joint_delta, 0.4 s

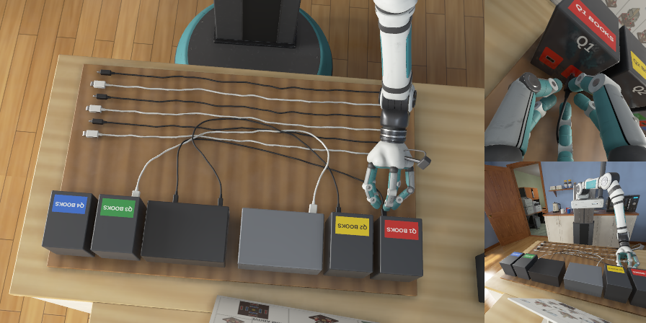R joints -39 81 76 52 -44 87, 705 348 58, 87 0 -50, -15 -95 -26, 26, tips 0 -21 146, 20 -7 146, 12 17 147, -12 17 146, -20 -7 146. Torso joints 852. Base. Camera 1075 31 1412, -31 -2 -95, -7 100 0

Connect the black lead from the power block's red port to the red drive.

R502501496500502498476t500511495i485504492m490487492r509487492l516505492 B500500500
